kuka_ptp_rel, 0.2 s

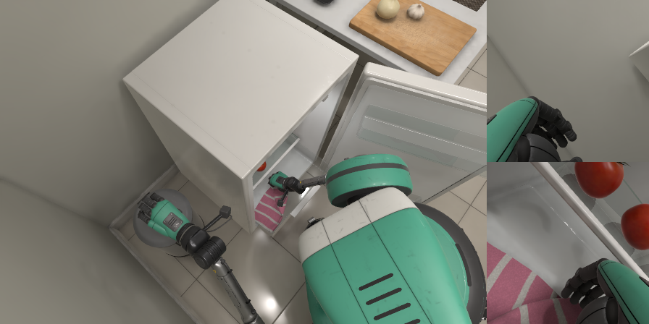R joints 11 22 -6 49 -44 -17 95, 301 -457 134, -11 -4 -99, 76 -65 -6, 36, tips 15 21 124, 21 72 125, 4 72 125, -13 73 122, -27 74 110. L joints 78 -3 -49 89 8 -43 27, 691 -209 804, 55 -46 -70, -54 44 -72, 20, tips 15 -29 125, 21 -64 125, 4 -64 125, -12 -65 122, -28 -68 109. Torso joints 21. Camera 425 42 1637, 2 -40 -92, -100 5 -5

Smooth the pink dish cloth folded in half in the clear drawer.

R: PTP_REL {A1 4.04, A2 -2.41, A3 -0.42, A4 -6.50, A5 -16.74, A6 0.09, A7 10.13}
R: GRIP(36.1)
L: PTP_REL {A1 -0.05, A2 0.01, A3 -0.02, A4 -0.02, A5 -0.02, A6 0.05, A7 0.01}
L: GRIP(20.3)
